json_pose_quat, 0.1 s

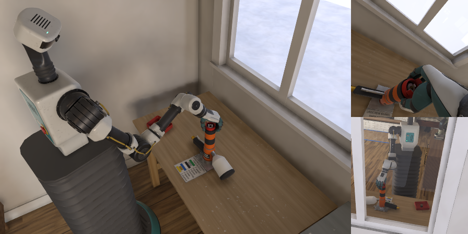R 553 -284 256, 0 1 -100, 88 -47 -1, 49, tips 14 15 124, 21 79 126, 4 79 126, -13 71 122, -27 73 109. Base. Camera -222 -911 1213, 49 56 -66, 72 -69 -5
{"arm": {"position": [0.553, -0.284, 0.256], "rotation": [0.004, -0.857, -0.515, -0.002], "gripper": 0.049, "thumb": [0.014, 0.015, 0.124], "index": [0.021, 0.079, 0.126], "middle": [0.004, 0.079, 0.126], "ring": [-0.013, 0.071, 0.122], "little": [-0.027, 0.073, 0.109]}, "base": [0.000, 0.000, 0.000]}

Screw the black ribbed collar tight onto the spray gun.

{"arm": {"position": [0.555, -0.284, 0.256], "rotation": [0.001, -0.952, -0.306, 0.001], "gripper": 0.035, "thumb": [0.018, 0.054, 0.113], "index": [0.020, 0.055, 0.120], "middle": [0.004, 0.064, 0.122], "ring": [-0.013, 0.072, 0.122], "little": [-0.027, 0.074, 0.109]}}
